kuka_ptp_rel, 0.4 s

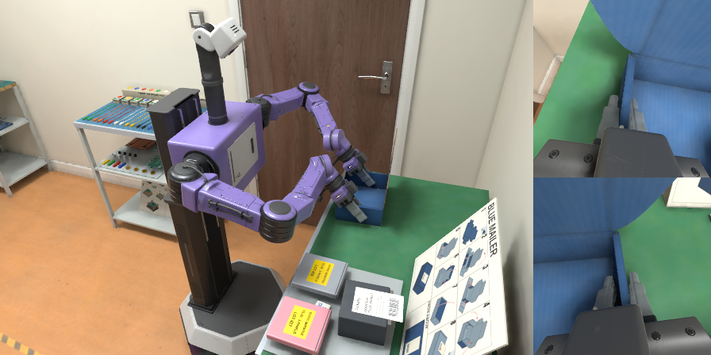R joints 81 11 85 102 -106 -115 122, 519 39 814, 71 -11 -70, 6 -98 21, 21. L joints 79 74 88 133 -120 -79 97, 506 252 812, 67 4 -74, 6 -100 0, 13. Torso joints 623. Base. Camera 674 -981 1641, -36 75 -55, 92 39 -7

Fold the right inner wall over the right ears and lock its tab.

R: PTP_REL {A1 -0.74, A2 8.74, A3 4.04, A4 5.25, A5 -3.08, A6 9.97, A7 -3.33}
R: GRIP(9.0)
L: PTP_REL {A1 1.15, A2 -5.80, A3 0.71, A4 -2.41, A5 2.39, A6 -4.16, A7 2.92}
L: GRIP(6.4)
SET_torso({t1 0.9})
SET_base({forward -0.1, left 0.0, turn_left 0.12})
